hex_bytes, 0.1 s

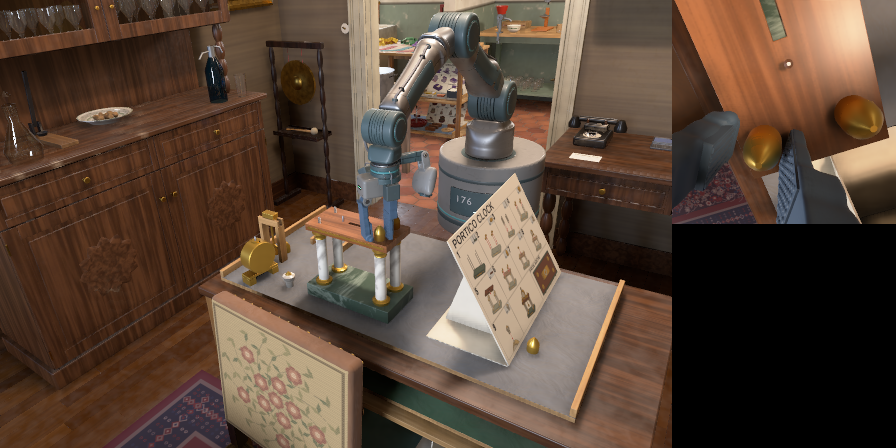R 82 560 1039, 0 100 0, 95 0 32, 35. Base. Camera 796, -3 45 89, 100 6 0

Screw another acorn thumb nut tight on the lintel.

8258008017FD7FF55D9D6800800800
